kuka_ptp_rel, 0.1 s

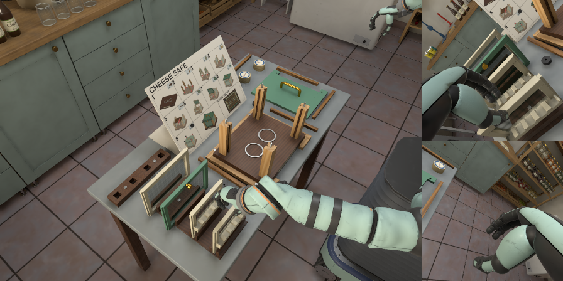R joints 114 104 -73 126 -130 107 -142, 460 -342 278, 0 0 -100, 91 -42 0, 41, tips 13 13 104, 20 66 105, 5 66 105. L joints 92 109 -89 75 135 -58 -4, 513 608 179, 1 1 -100, -100 0 -1, 23, tips 13 -22 105, 20 -57 105, 5 -57 106. Torso joints 166. Base. Camera 312 956 917, 39 -52 -76, -80 -60 0

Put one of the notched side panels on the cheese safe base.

R: GRIP(40.9)
L: PTP_REL {A1 -0.45, A2 -0.09, A3 -0.24, A4 0.13, A5 0.06, A6 0.81, A7 -0.44}
L: GRIP(23.0)
